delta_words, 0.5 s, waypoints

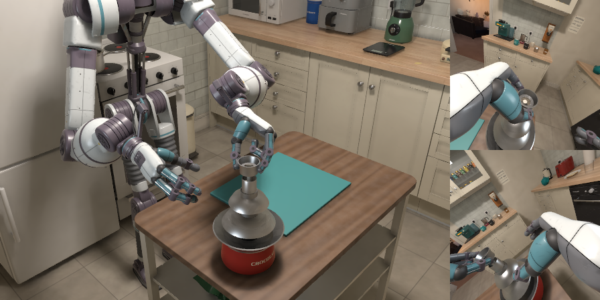R -89 632 963, 89 46 4, 5 0 -100, 100, tips 21 -3 153, 30 118 155, 6 118 155. L 60 613 1002, -22 67 -71, -95 2 31, 28, tips 22 -23 153, 22 -87 155, 9 -56 79. Base. Camera 929, -1 49 87, 100 1 0

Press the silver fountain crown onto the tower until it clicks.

R right 0 tipaway 0 close 1t500501500i500500500m500500500 L down 14 tipaway 0 close 15t502478496i503521494m500501500 B500500500
